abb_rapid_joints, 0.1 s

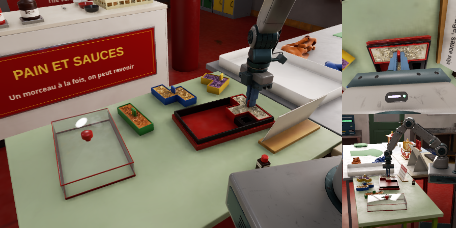R joints 1 47 -3 105 6 29 69, 562 -24 56, 0 1 -100, -98 -21 0, 8. Torso joints 583. Base. Camera -152 379 536, 82 -14 -56, -19 -98 -2
MoveAbsJ [0.7,46.6,-3.2,104.7,6.5,29.0,69.4], vmax, fine, tool0;
g_MoveTo 7.5;
Set_torso [583.3];
Set_base [0.0,0.0,0.0];

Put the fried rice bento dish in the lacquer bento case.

MoveAbsJ [0.9,46.5,-2.9,105.3,6.6,28.1,69.2], vmax, fine, tool0;
g_MoveTo 32.5;
